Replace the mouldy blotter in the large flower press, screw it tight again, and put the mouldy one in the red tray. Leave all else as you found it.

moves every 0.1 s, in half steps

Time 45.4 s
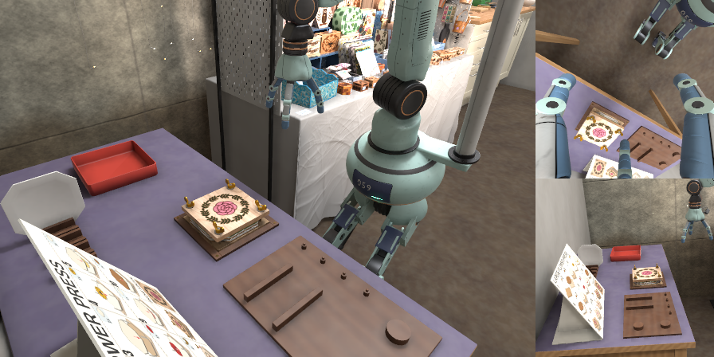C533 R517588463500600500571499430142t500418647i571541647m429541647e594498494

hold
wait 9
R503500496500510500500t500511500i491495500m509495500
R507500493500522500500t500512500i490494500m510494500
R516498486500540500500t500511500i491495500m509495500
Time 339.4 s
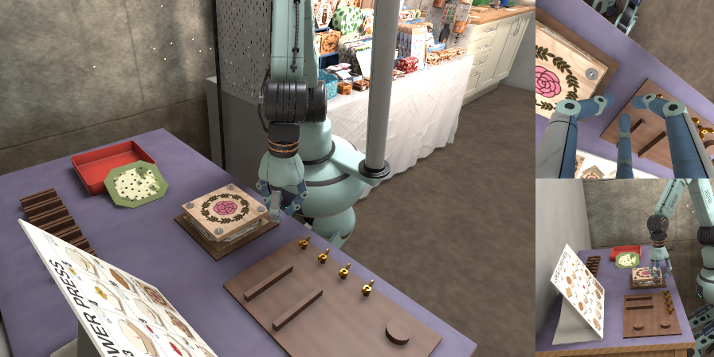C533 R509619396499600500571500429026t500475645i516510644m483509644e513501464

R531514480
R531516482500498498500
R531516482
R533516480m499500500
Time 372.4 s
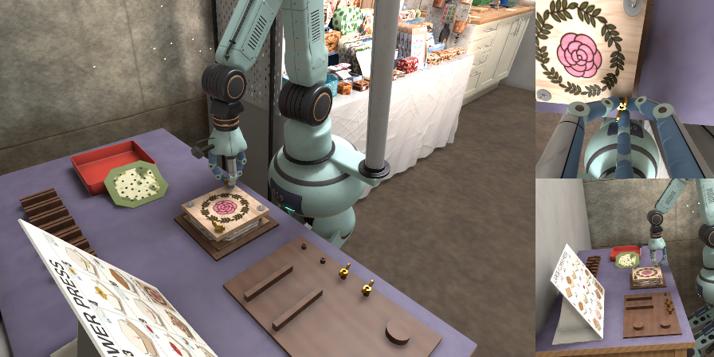C533 R477623434501600500471500596009t500484646i509504645m489505645e518498480

hold
R500500502
R500502502t500508496i498498498m503495497
Rt500503499i499500499m501498499
R502502500t500499500i501501500m499501500
R500500502t500497500i503502500m497502500
R499500506t500499500i501500500m499500500
R497500506t500498500i502501500m497501500
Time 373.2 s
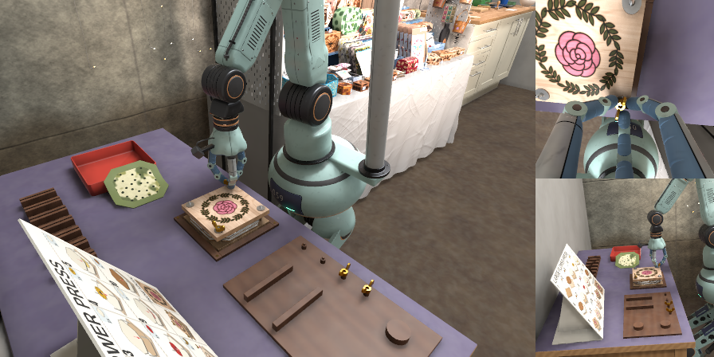C533 R477623434501600500471500596015t500480647i511505645m488506645e518498480

R493500505t500495500i507504501m494503501
R489500507t500489499i512508501m489507501
R485500510t500493499i508506501m493505501
R480500513t500491500i510507501m491506501
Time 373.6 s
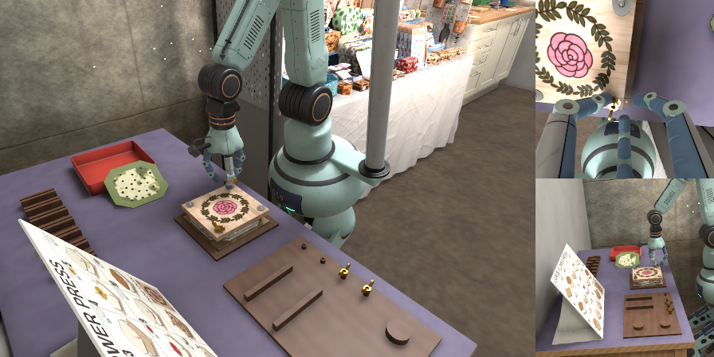C533 R474623436501600500471500596035t500471646i520511646m479511646e518498479

R475500519t500497501i508505501m493505501
R480500530
R489500537502498502500
R501500536502488502500t500505499
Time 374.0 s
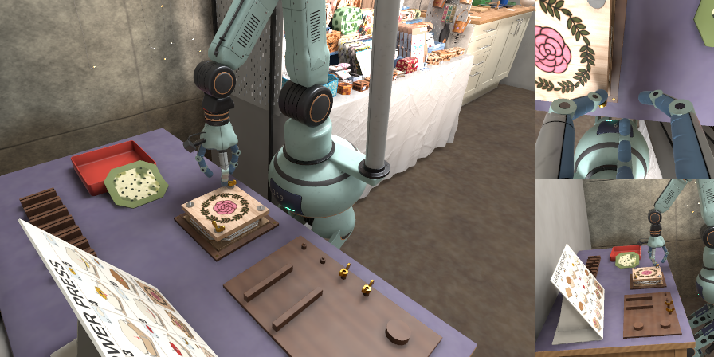C533 R471623442500600500469500595049t500464648i527516647m473516647e518498479

R514500530500478500500
R524500515500472500500t500506498
R532500500502470500500
R528500484502470500500
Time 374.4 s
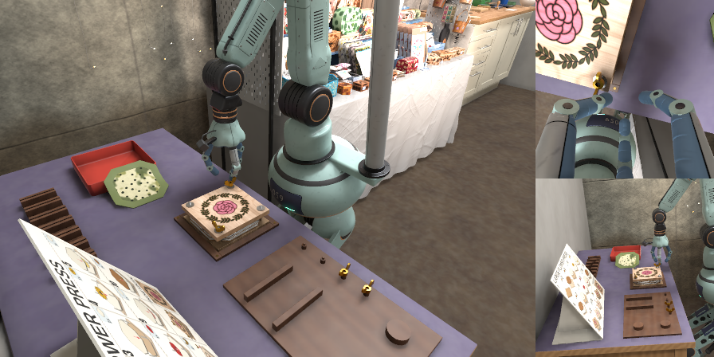C533 R475623445500600500453500588045t500472646i527516647m473516647e522497483

R520502470500470500500
R505502462500470500500t500497501
R493500459500470500500t500496501
R479500463500472498500t500495502
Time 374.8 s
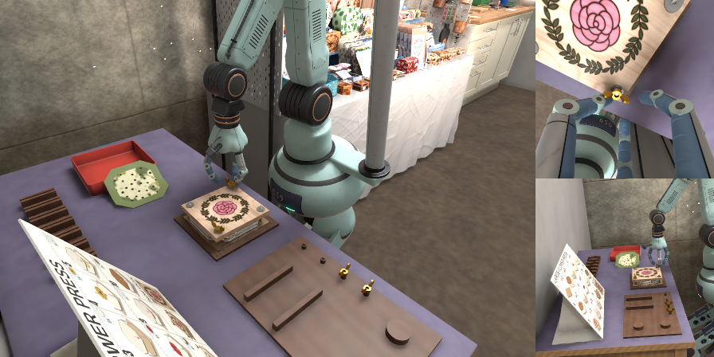C533 R476623437500600501433500574045t500471646i527516647m473516647e519497481

R468500469500472498500
R460500483500472500500t500496501
R458500496498472502500
R466500510498472502500
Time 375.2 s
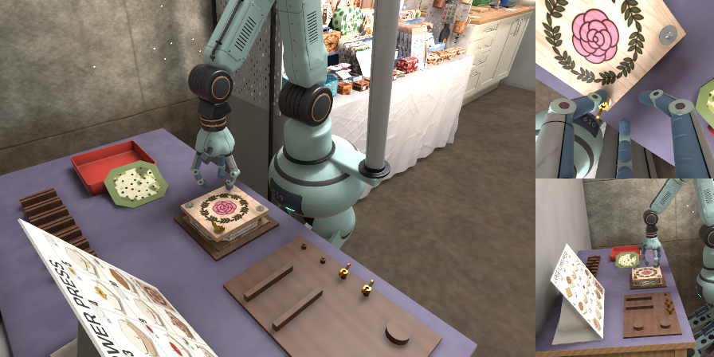C533 R470623434500600500420500560050t500464647i527516647m473516647e514499476

R476500517500474500500t500503499
R488500515502484500500t500506499
Rt500508499
Rt500507499
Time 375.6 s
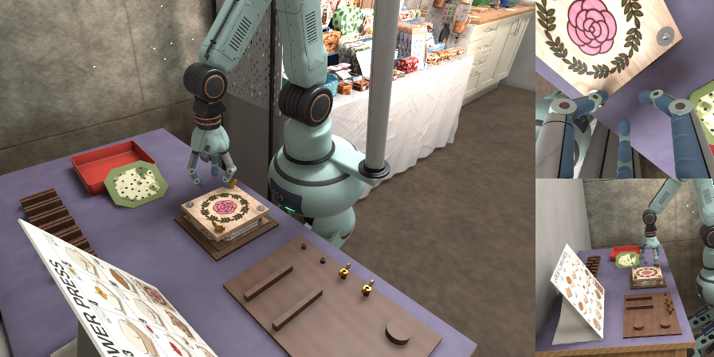C533 R466623436500600501413500549049t500466647i527516647m473516647e514499476

Rt500507499
Rt500506498
R499500510500492500500
R499500522500480500500
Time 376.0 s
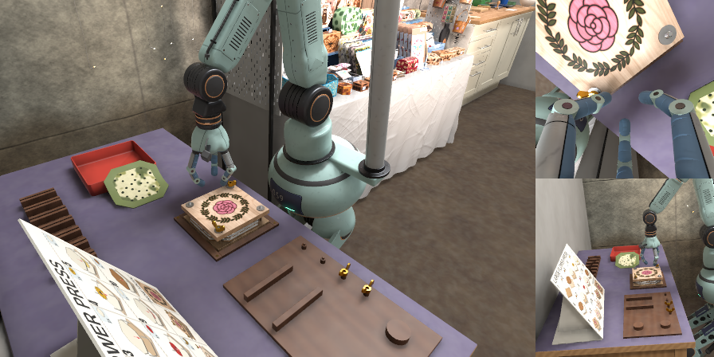C533 R466623437500600500411500546046t500470646i527516647m473516647e514499476

R507500525500474500500
R521500521500472500500t500501500
R531502508500470500500t500498501
R535502493500470500500t500496501
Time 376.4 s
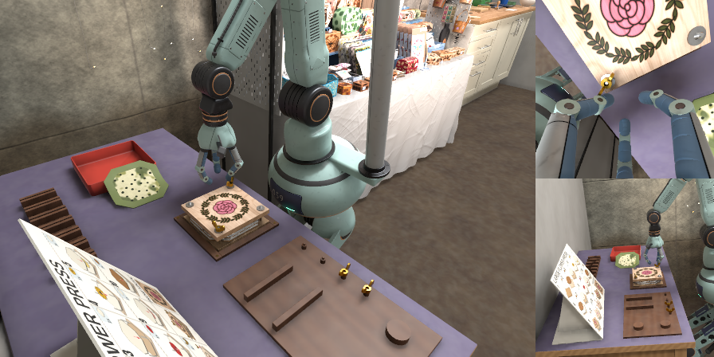C533 R470623440500600500403500526043t500474645i527516647m473516647e517498479

R531502476500472500500t500495502
R523500465500472500500t500494502
R508500459500472500500t500494502
R494500455500470500500t500495501
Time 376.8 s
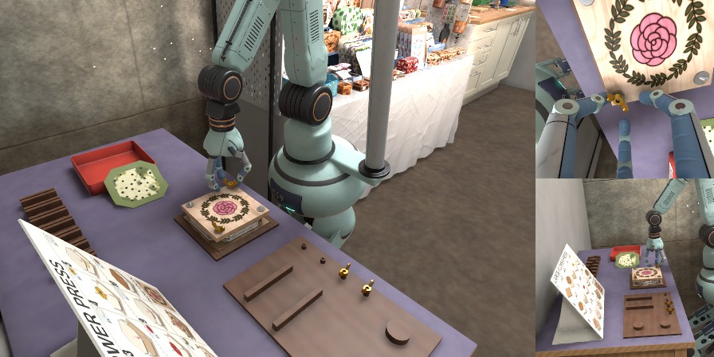C533 R474624433500600500400500504047t500469647i527516647m473516647e516498478

R479500461500472500500
R469500472500472500500t500498500
R466500485500472500500
R464500499500472500500t500503499
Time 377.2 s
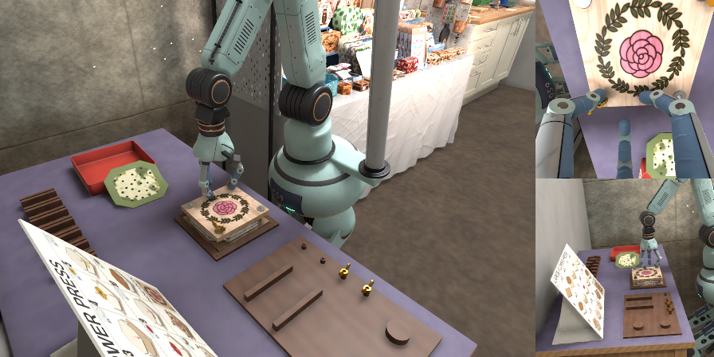C533 R468624428500600501402500482052t500461648i527516647m473516647e512500473

R472500514500472500500t500506499
R484502530500472500500t500508498
R501502536500470500500t500507499
R518504535500468500500t500505499
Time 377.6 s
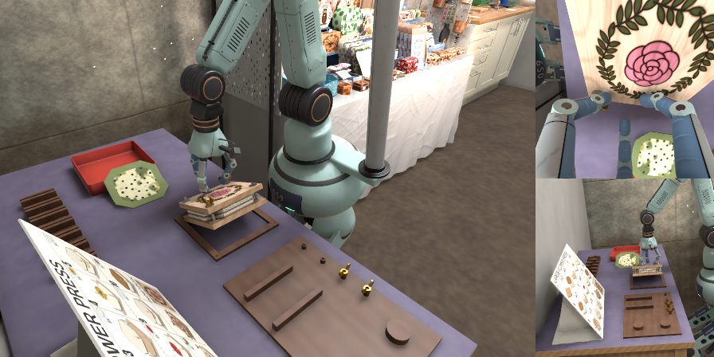C533 R466623431500600499407499463043t500473645i523519645m473516647e512499474

R533506525502468500500
R545506514504468501500i505498502
R548506502504468499500t500489504i509497503
R544508490503468496500t500483506i512497504
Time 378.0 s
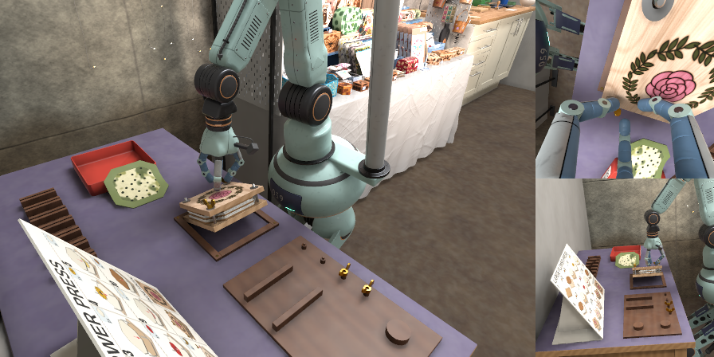C533 R473622431499600499417498444034t500483641i518519644m473516647e516498478

R531510476503468496500t500479507i514497504
R516510468502470498500t500478506i514498503
R497502461502470500500t500496501i503498500
R484498466500470500500t500503499i498499499
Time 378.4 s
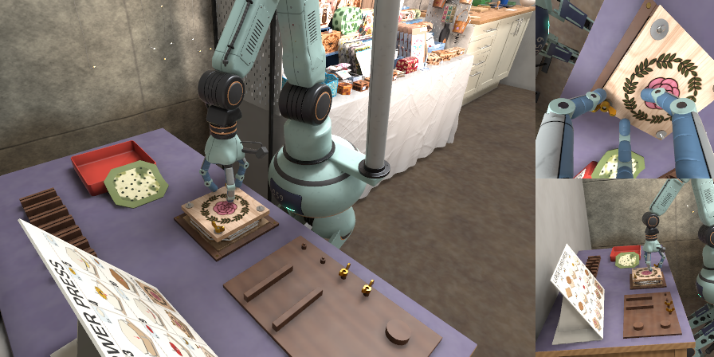C533 R475624424499600500432500426053t500463648i531516648m473516647e513499475

R475500478500470500500t500506499i496500499
R471500494500472500500
R473500508500472500500
R478500525500470500500t500502500
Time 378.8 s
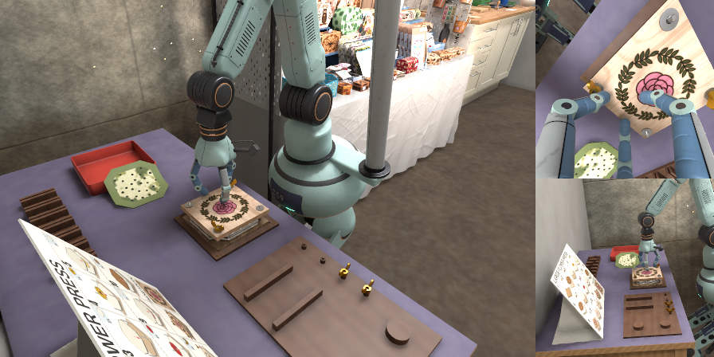C533 R470624423500600500449500414047t500469647i528516647m473516647e511500471

R494500533500470500500t500501500
R511502538500470500500
R528502532500470500500t500497500
R538500521500472500500t500496500
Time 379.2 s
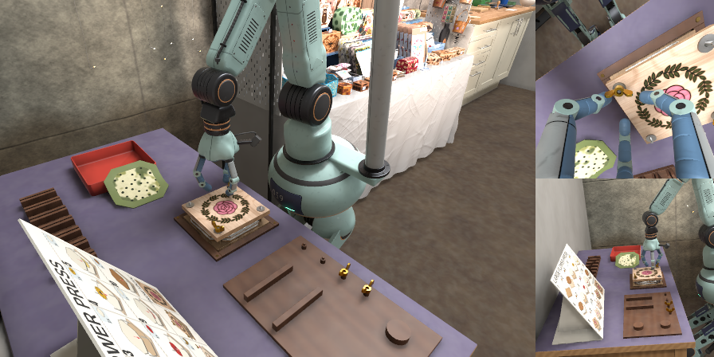C533 R473624430500600500470500405046t500470646i528516647m473516647e514499475

R542500506500472500500
R542500491500472500500t500497501
R537500477500472500500
R525500467500472500500t500501500
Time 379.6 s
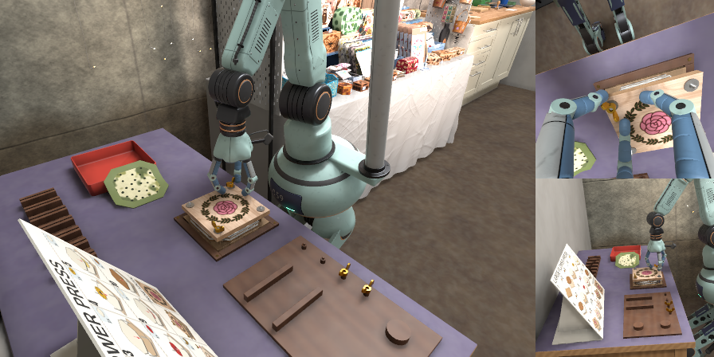C533 R481624427499600500491500400050t500465647i528516647m473516647e516498478

R509500463500472500500
R497500465500472498500t500502499
R485500476500472498500
R474500486500472500500t500501500
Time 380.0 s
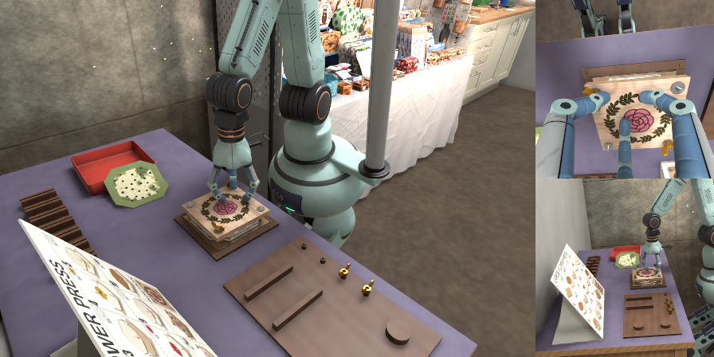C533 R480624421500600500512500401047t500468646i528516647m473516647e513499474

R471500502500470500500
R475500519498470500500
R484502530500478500500
R495502534
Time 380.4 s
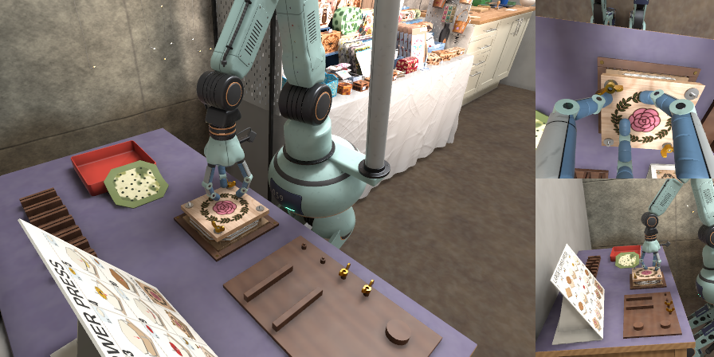C533 R476624425500600500530500405045t500471646i528516647m473516647e513499474

R502502527t500496501
Rt500495501
hold
hold
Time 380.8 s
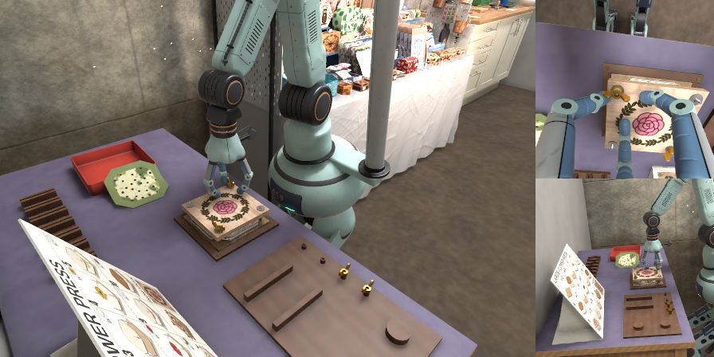C533 R476624427500600500530500405048t500468647i528516647m473516647e514499475

R502500500500494500500
R508500501500468500500
R512498500500446500500
R508488499498460500500
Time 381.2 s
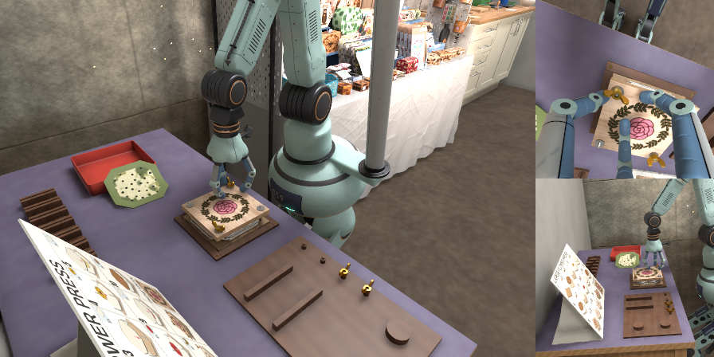C533 R478624427500600500553500415049t500466647i528516647m473516647e514499476

R504478499t500501500
R507472493500498500500t500502500
R516472486t500506500i496497500m503498500
R533480468500496500500t500503499i496498499m503498499
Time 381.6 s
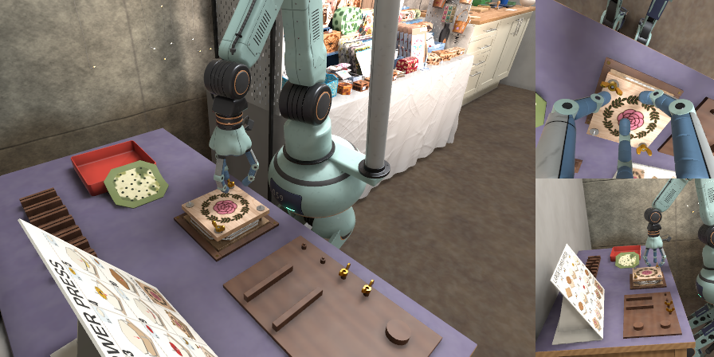C533 R481618425500600500556500417044t500470647i526515647m474515647e517498480

R551492452500494500500t500506498i492495497m508495497
R567500434500494500500t500502499i498499499m502499499
R579502422500492500500t500505499i495497499m505497499
R586500417498490500500t500499501i501501501m499501501
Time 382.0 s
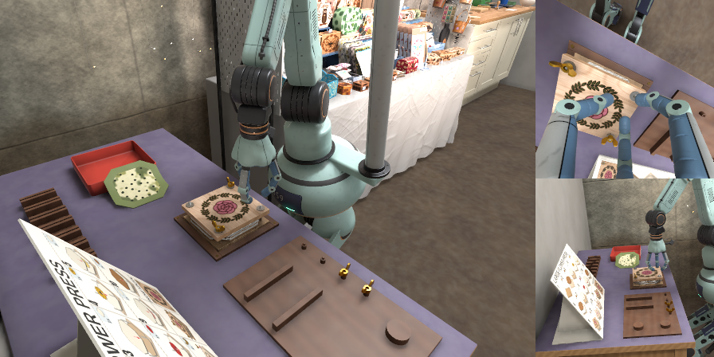C533 R496617410499600500561501421034t500474645i521512645m479512645e515499476

R590500413498490498500t500502499i496498499m504498499
R590500413498492498500t500498501i503502501m497502501
R590500413498492498500
R590500413498490498500
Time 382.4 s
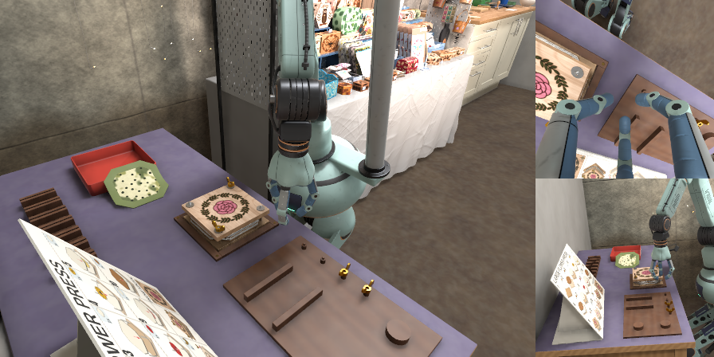C533 R513617394499600500565501424036t500473646i522513646m478513646e514501464

R590502413498490498500i501501501
R588512415498492498500
R581522420498494498500
R570532433
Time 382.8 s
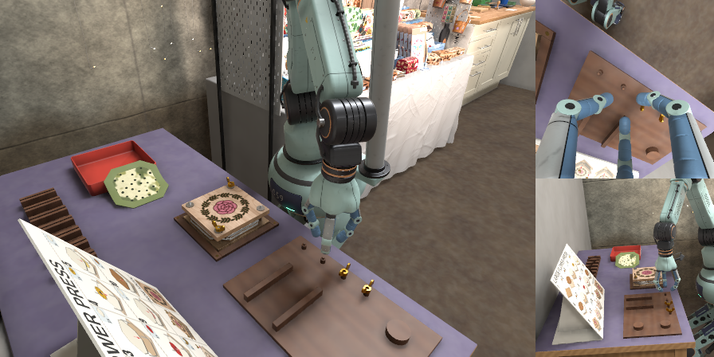C533 R534620374499600500570500429038t500473646i523514647m477514646e518507447

R553536449
R533530466
R519518480
R509508493
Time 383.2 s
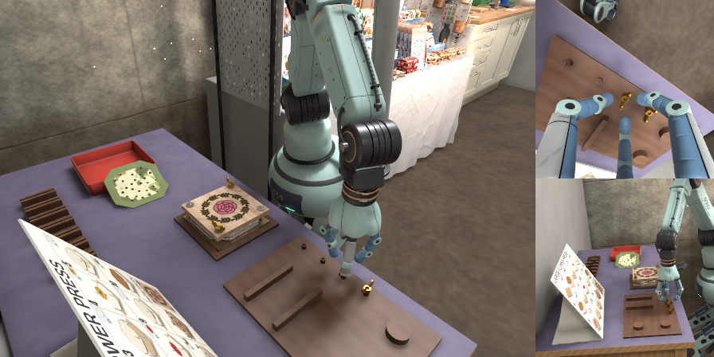C533 R540626368500600500570500428038t500473646i523514647m477514646e522512438

R502502498
hold
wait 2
R500508500t500505500i496497500m503498500
R500516498
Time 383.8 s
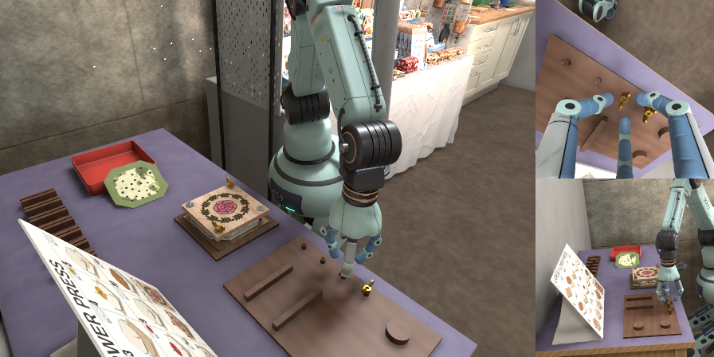C533 R540627368500600499570499428037t500473646i523513647m477514646e522512437

R500522498t500505500i496497500m503498500
R500524498t500501500i499499500m501499500
R500524498t500503499i495497498m504498499
R500518498t500501500i499500500m502499500
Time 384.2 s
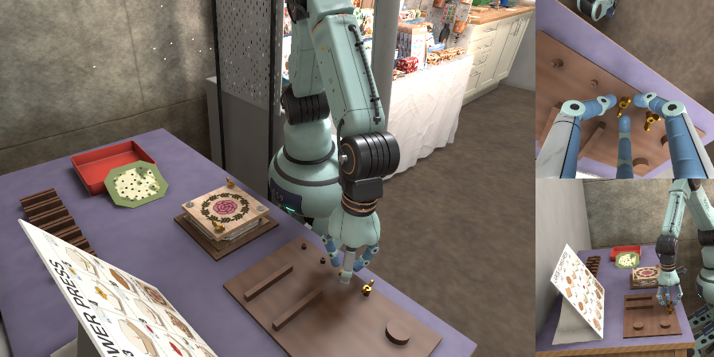C533 R541631367500600499570499429029t500478646i519511647m480512646e523514434

R500510500t500503499i496498498m503498499
R500504500t500506498i493496497m506496497
Rt500499501i501501501m500500501
R500500500t500502501i499499501m501499501
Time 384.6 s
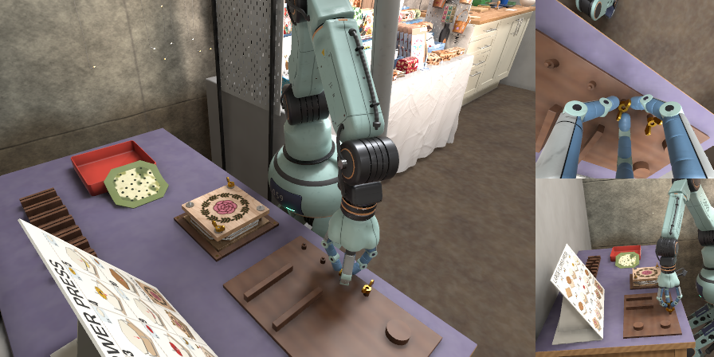C533 R541633367500600499570499428019t500482645i514508644m484509644e523515433

Rt500502501i500500502m500500502
Rt500504500i497498501m503499501
Rt500505500i496498500m504498500
Rt500504500i496498500m504498500
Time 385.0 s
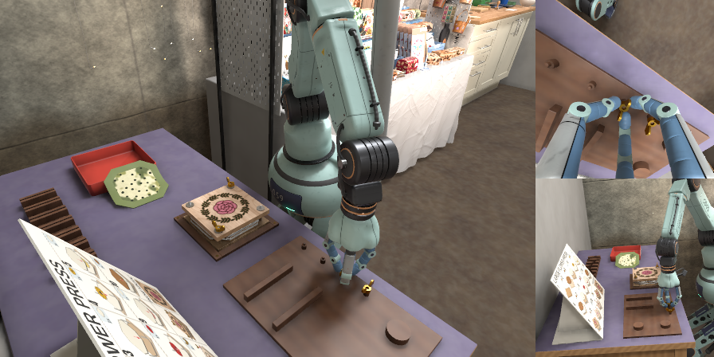C533 R541633367500600499570499428015t500485647i513508647m486509647e523515434

Rt500500501i495497500m504497500
Rt500499500i500499500m504497500
R500500500502500500500m505497500
Rm505497499
